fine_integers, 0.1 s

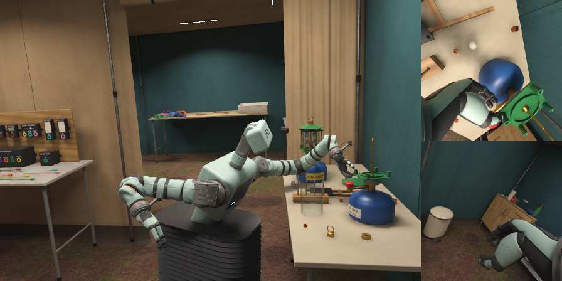R 189 -578 144, 35 5 -94, 75 -61 25, 29, tips 12 18 104, 17 60 105, 4 60 105. L 636 246 191, 64 -76 -1, 0 -1 100, 19, tips 13 -24 104, 18 -55 105, 3 -55 105. Base. Camera 829 -1295 638, -51 84 -18, 86 51 -7
18927,-57818,14374,26695,13341,5171,2945,1230,1842,10409,1737,6043,10521,352,6050,10483,63629,24611,19057,15115,5476,5505,1908,1286,-2360,10432,1774,-5518,10522,342,-5537,10499,0,0,0

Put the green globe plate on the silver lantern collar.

18916,-57831,14391,26696,13341,5170,2979,1239,1822,10411,1734,6062,10524,355,6005,10489,64353,24866,19195,15114,5476,5503,1878,1295,-2354,10429,1777,-5485,10539,364,-5536,10526,-15,0,0
